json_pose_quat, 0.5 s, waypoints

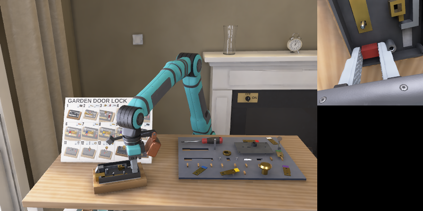R 785 -323 60, 0 1 -100, -95 -30 0, 26. Camera 1789 -126 681, -94 -9 -33, -8 100 -3
{"arm": {"position": [0.785, -0.323, 0.060], "rotation": [0.003, -0.807, 0.590, 0.004], "gripper": 0.026}}

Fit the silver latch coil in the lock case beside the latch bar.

{"arm": {"position": [0.754, -0.287, 0.104], "rotation": [0.001, -0.807, 0.590, 0.001]}}
